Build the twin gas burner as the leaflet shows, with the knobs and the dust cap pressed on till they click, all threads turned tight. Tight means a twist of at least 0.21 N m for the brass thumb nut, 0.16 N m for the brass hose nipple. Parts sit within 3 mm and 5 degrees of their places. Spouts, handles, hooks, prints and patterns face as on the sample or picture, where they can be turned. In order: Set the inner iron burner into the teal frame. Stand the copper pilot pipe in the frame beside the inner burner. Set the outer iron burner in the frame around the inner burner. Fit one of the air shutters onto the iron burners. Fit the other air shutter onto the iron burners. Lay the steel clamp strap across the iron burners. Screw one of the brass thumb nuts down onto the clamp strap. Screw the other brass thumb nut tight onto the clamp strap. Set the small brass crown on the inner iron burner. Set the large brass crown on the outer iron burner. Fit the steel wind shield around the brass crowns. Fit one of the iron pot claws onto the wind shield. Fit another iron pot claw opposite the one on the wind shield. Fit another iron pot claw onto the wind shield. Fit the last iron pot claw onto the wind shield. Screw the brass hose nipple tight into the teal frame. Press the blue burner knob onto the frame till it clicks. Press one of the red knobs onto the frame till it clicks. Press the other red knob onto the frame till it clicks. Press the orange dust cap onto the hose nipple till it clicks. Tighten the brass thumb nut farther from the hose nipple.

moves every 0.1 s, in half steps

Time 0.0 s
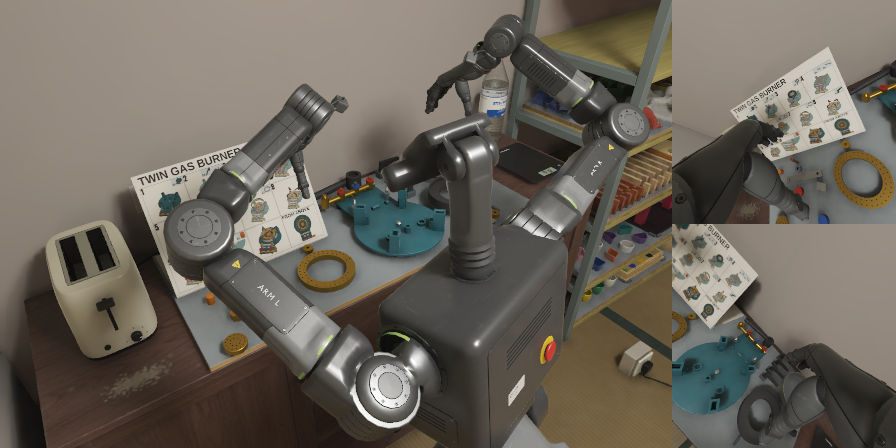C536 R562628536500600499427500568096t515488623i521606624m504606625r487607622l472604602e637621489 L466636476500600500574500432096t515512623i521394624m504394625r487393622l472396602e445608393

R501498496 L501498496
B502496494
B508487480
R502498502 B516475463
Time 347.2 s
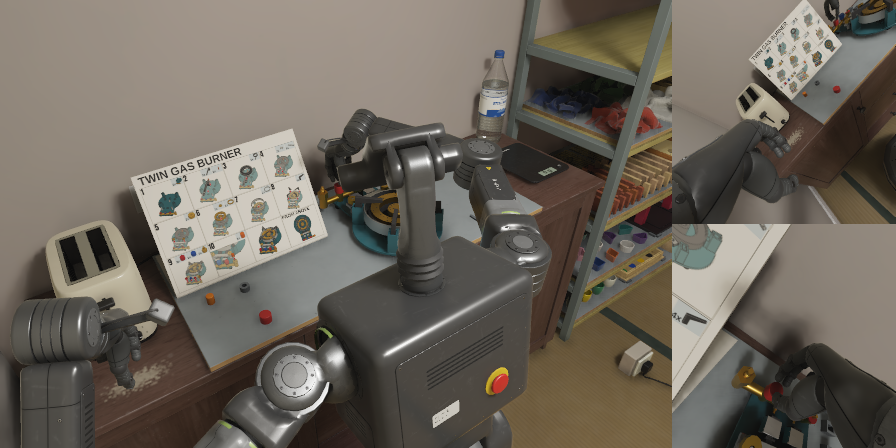C536 R491685561500600500448500586013t515533624i524561625m507561625r490540566l479539559e572643500 L416647369500600500529500404033t515477624i523429626m506429626r490460566l478461560e426657296

Rt500504500i500495500m500495500
R502500500t500504500i500496500m500496500
Rt500501500i500499500m500499500
Rt500504499i500497499m500497499r500500499
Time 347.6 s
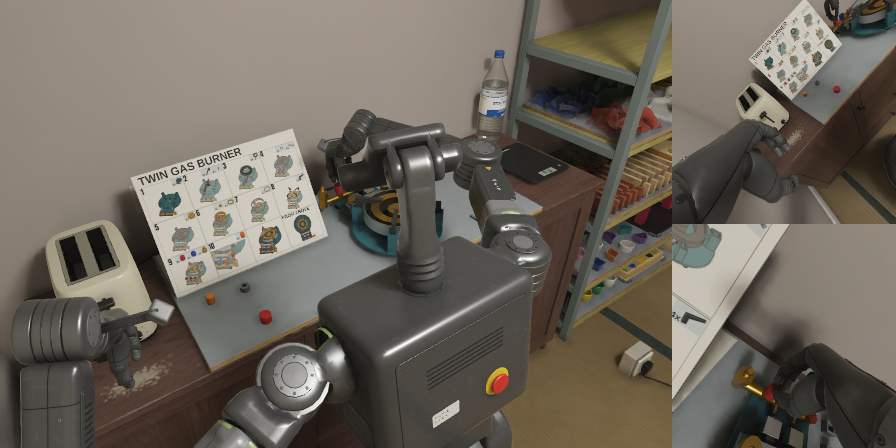C536 R491685561500600500448500586006t515536624i524557625m507557625r490540566l479539559e572643500 L416647369500600500529500404033t515477624i523429626m506429626r490460566l478461560e426657296

Rt500502500i500499500m500499500r500500501
Rt500502499m500498499r500500501
Rt500506498i499497499m500497498r500500498l500500499
Rt500500501i500501500m500501500r500501500l500499500
R502502498i500501500r500500501l500500501
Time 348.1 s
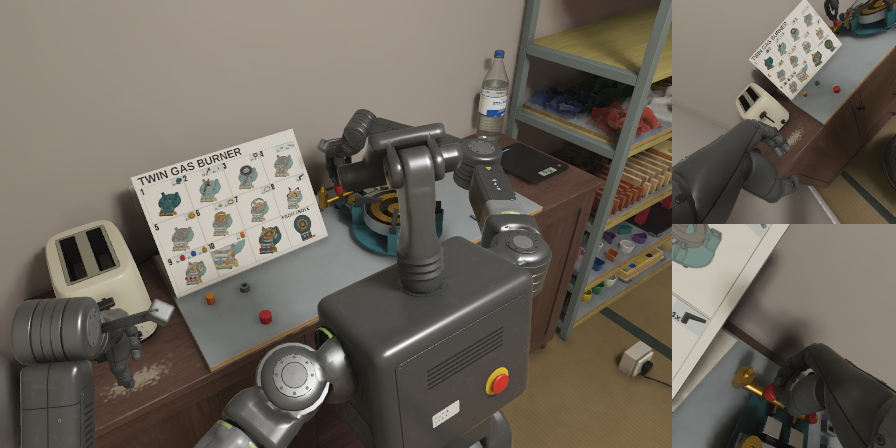C536 R491685561500600500448500586000t515541623i523554625m507554624r490540565l479539559e572643500 L416647369500600500529500404033t515477624i523429626m506429626r490460566l478461560e426657296

R502506498500498502500r500500501
R502512498t500499500
R502514498500498500500
R504522499
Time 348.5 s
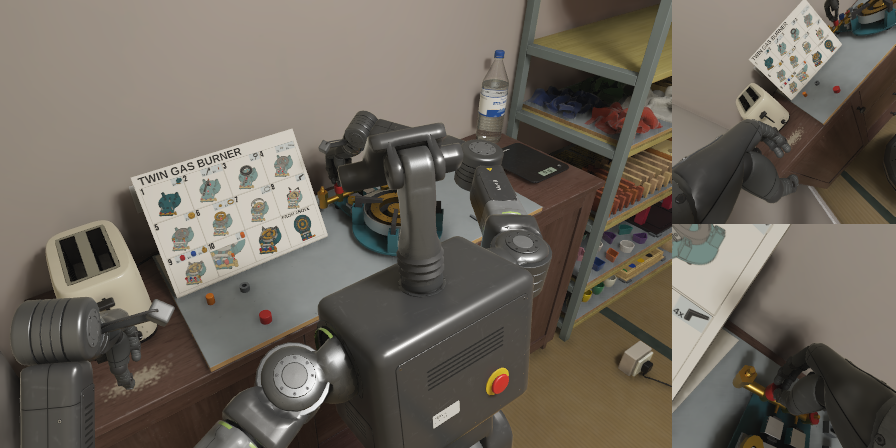C536 R491686561499600500447499585003t515538624i523556625m507556625r490540566l479539560e572644500 L416647369500600500529500404033t515477624i523429626m506429626r490460566l478461560e426657296

R504528501
R504536501
R504542501i501500501m500500501
R504544501i501501501
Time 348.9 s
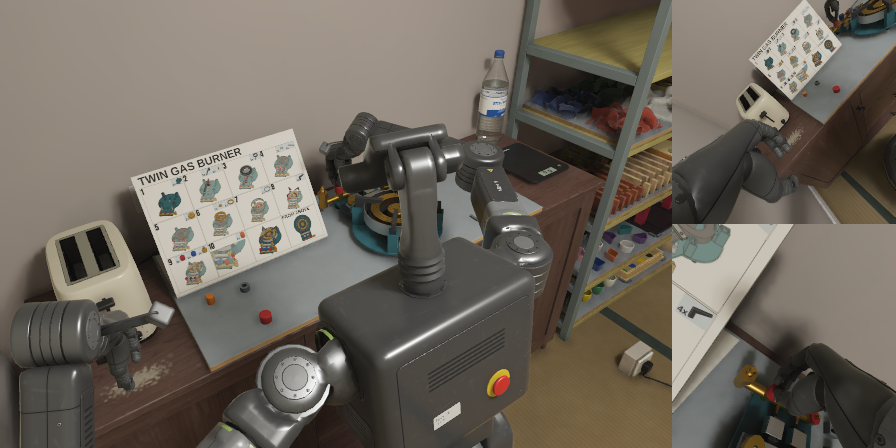C536 R491686561499600501447498585002t514538624i523555625m506556625r490540566l479539560e573645500 L416647368500600500529500404033t515477624i523429626m506429626r490460566l478461560e426657296

R504544503
Rt501499500
hold
Ri501502501m500501501
